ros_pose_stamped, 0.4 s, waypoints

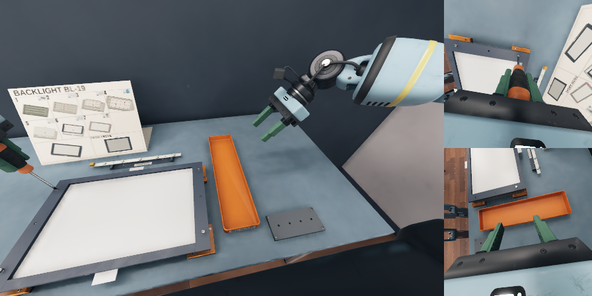R 516 -196 214, 1 64 -77, 100 0 1, 62. L 523 474 194, 1 -1 -100, 100 -6 1, 29. Base. Head -10 45. Camera 181 -15 493, 70 -13 -70, -18 -98 0
right_pose: {position: {x: 0.5156, y: -0.1957, z: 0.2142}, orientation: {x: -0.663, y: -0.666, z: -0.245, w: 0.239}}
right_gripper: {position: 0.0625}
left_pose: {position: {x: 0.5227, y: 0.4742, z: 0.1944}, orientation: {x: 0.727, y: 0.687, z: 0.002, w: 0.006}}
left_gripper: {position: 0.0290}
base: {forward: 0.0000, left: 0.0000, turn_left: 0.000}
head: {pan: -0.178, tilt: 0.780}

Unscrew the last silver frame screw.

right_pose: {position: {x: 0.5160, y: -0.1953, z: 0.2147}, orientation: {x: -0.663, y: -0.666, z: -0.246, w: 0.239}}
left_pose: {position: {x: 0.5239, y: 0.4745, z: 0.2020}, orientation: {x: 0.649, y: 0.761, z: -0.001, w: 0.006}}
left_gripper: {position: 0.0000}
base: {forward: 0.0002, left: 0.0002, turn_left: 0.000}
